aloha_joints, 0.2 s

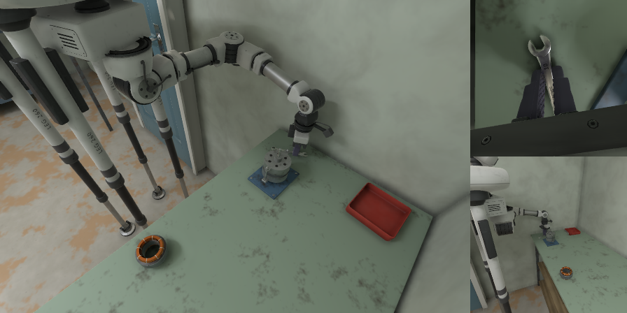R joints -74 92 100 99 90 80 -35, 711 225 19, 0 1 -100, 18 -98 -1, 11. Torso joints 620. Base. Camera 751 -406 624, -29 61 -74, 90 44 1
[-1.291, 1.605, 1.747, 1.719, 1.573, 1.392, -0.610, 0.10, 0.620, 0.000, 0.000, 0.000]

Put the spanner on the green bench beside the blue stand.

[-1.289, 1.600, 1.752, 1.716, 1.577, 1.388, -0.611, 0.00, 0.620, 0.000, 0.000, 0.000]
